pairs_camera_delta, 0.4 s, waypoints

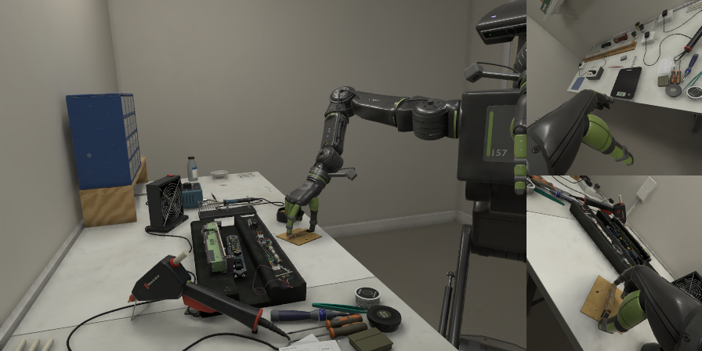R 107 151 1075, -9 99 12, -78 0 -63, 51, tips 15 2 125, 15 92 125, 6 44 74, -10 40 66, -22 39 60. L 411 5 598, 5 98 22, 53 -21 82, 96, tips 15 12 123, 21 -106 124, 4 -106 125, -13 -107 122, -28 -104 102. Camera 1167, -5 -98 -22

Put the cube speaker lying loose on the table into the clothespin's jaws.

R: position x=+1 y=+3 z=+2 rotation rx=+0.9 ry=+0.3 rz=-1.3 grip=-18 thumb thumb_x=+0 thumb_y=+10 thumb_z=+0 index index_x=+0 index_y=-11 index_z=+0 middle middle_x=+0 middle_y=+0 middle_z=-3 ring ring_x=+0 ring_y=+0 ring_z=-3 little little_x=+1 little_y=+1 little_z=-2 | L: position x=+0 y=+0 z=+0 rotation rx=+0.0 ry=+0.0 rz=-0.1
